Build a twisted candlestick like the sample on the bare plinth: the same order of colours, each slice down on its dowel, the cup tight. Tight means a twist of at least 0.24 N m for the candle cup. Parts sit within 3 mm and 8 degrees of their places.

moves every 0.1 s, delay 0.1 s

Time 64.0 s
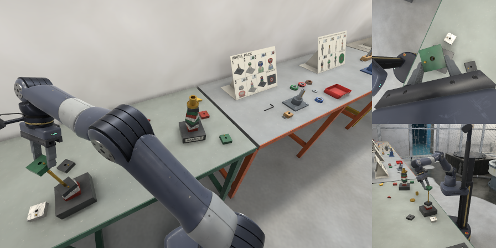C544 R388614319485588455407503537054e470559303

R502511500
R501511500
R501511500
R501509500
R501506500
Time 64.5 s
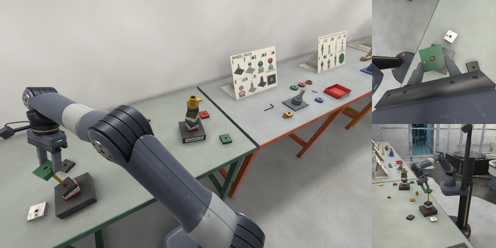C544 R388621320485588455407503537054e469560303

R501504500
hold
hold
hold
R501504500502500501500
R502511499504500502500
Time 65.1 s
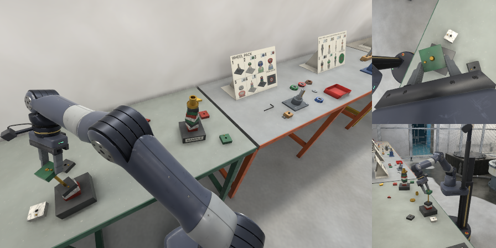C544 R388623320485588455407503537054e469560303

R502523499
R502531499
R501537499
R501534499
R502526500
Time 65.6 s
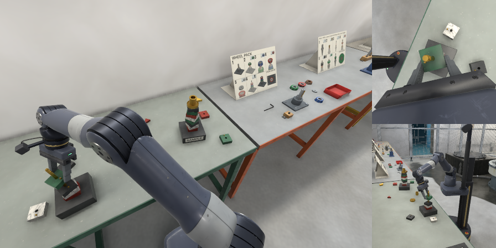C544 R388638319483589458407500537054e468561303

R502516500
R501511500
R501507499
R501503499
hold
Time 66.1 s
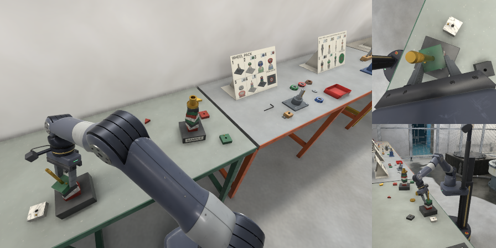C544 R388646319483589458407499537054e466564304

hold
R502500499501500500518
hold
R501499499
hold
hold
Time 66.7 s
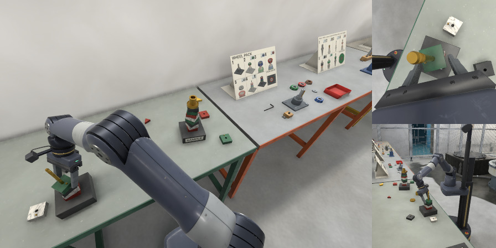C544 R388646319483589459407499537072e466564304

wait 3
R503492503
R504483507500500500503
R504472513500501500500
R503464517500503500500
R494457523500509500500
